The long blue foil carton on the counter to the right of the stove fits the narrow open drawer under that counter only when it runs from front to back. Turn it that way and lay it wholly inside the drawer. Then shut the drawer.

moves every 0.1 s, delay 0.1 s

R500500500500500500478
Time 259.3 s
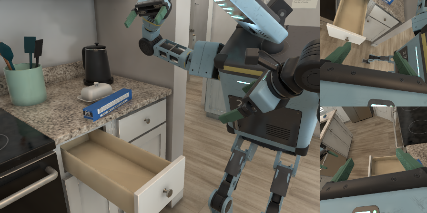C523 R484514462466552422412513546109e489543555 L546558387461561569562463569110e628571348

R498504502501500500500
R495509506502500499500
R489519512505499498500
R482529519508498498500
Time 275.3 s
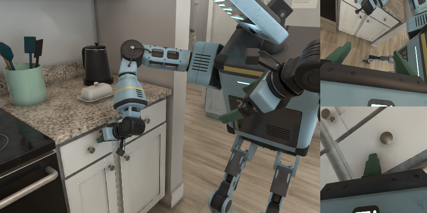C523 R435637475426555539438467429000e471548503 L546558387461561569562463569110e628571348

R499501500
hold
hold
hold
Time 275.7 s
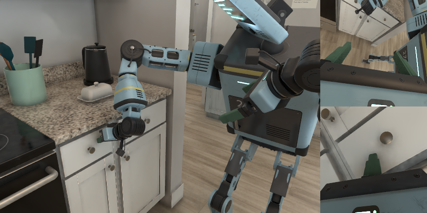C523 R435637475426555539438466429000e471548503 L546558387461561569562463569110e628571348

R505497496
R512492491500500500540
R522486482498500496540
R530482476495500491540
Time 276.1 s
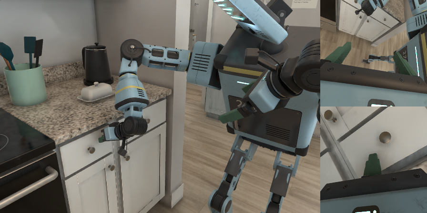C523 R440634471427556539437467430012e471545501 L546558387461561569562463569110e628571348

R534481474493500488540
R534482474493500487540
R529485478494500487540e502491505
R522489483495500489540
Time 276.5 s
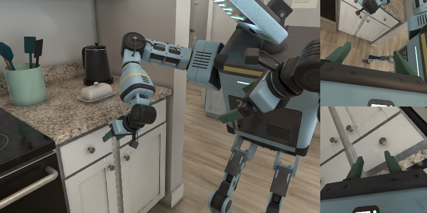C523 R454626460439572533432472433069e472539502 L546558387461561569562463569110e628571348

R512494491496500494540
R504498497499500498526
hold
R499500500500500500500
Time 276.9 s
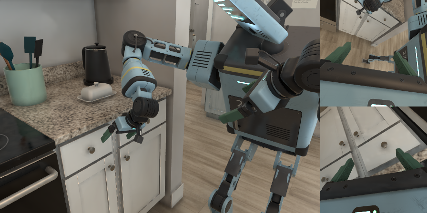C523 R457624458443576531430474433110e473539503 L546558387461561569562463569110e628571348

hold
hold
hold
hold
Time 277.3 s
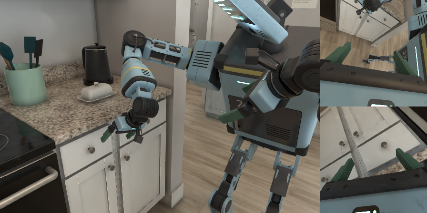C523 R457624458443576530430474433110e472539503 L546558387461561569562463569110e628571348

hold
hold
hold
hold
